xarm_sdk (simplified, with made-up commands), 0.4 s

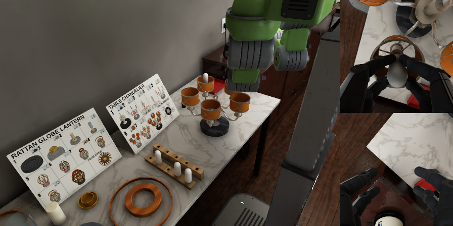R 335 -560 346, -1 1 -100, 70 71 0, 60, tips 19 -38 147, 18 38 147, -18 38 146, -18 -38 147. L 354 -290 265, 0 2 -100, 93 37 1, 3, tips 19 11 145, 18 -8 146, -18 -6 145, -18 7 146. Base. Camera -182 807 923, 56 -59 -58, -76 -65 -8
right.set_servo_cartesian([334.8, -560.0, 346.0, -180.0, -0.5, 135.5])
right.set_gripper_position(404)
right.move_thumb(18.8, -38.0, 146.5)
right.move_index(18.4, 37.9, 146.5)
right.move_middle(-18.4, 37.8, 146.4)
right.move_ring(-18.4, -37.6, 146.8)
left.set_servo_cartesian([353.5, -290.3, 264.9, 179.6, -0.9, 111.5])
left.set_gripper_position(23)
left.move_thumb(18.8, 11.1, 145.5)
left.move_index(18.4, -8.4, 146.1)
left.move_middle(-18.4, -6.0, 145.4)
left.move_ring(-18.4, 7.0, 145.7)
base.move(0.0, 0.0, 0.0)

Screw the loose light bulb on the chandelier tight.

right.set_servo_cartesian([334.9, -559.8, 346.1, -179.9, -0.4, 135.5])
right.set_gripper_position(406)
right.move_index(18.4, 38.4, 146.3)
right.move_middle(-18.4, 37.7, 146.2)
right.move_ring(-18.4, -38.0, 146.9)
left.set_servo_cartesian([354.0, -290.5, 264.8, 180.4, -0.8, 60.9])
left.set_gripper_position(0)
left.move_thumb(18.4, 4.2, 142.6)
left.move_index(18.4, 4.1, 139.8)
left.move_middle(-18.4, 4.8, 140.0)
left.move_ring(-18.4, -4.5, 140.4)
base.move(-0.1, -0.1, 0.0)
